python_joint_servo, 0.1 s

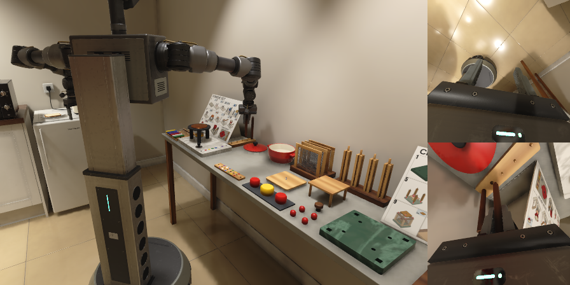R joints 78 50 -100 64 -49 2 -91, 643 -480 148, 33 10 -94, -28 96 0, 15. L joints 98 85 -118 110 -71 -6 7, 342 560 192, 0 0 -100, 96 -28 0, 68. Torso joints 876. Base. Camera -1002 -681 587, 91 23 -33, 25 -97 0
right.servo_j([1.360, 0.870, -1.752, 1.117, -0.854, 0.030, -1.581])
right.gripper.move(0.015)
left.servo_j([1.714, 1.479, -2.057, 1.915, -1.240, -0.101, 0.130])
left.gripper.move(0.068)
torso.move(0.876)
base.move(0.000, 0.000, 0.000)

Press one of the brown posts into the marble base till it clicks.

right.servo_j([1.367, 0.970, -1.730, 1.410, -0.884, -0.108, -1.446])
right.gripper.move(0.000)
left.servo_j([1.714, 1.479, -2.057, 1.914, -1.239, -0.102, 0.130])
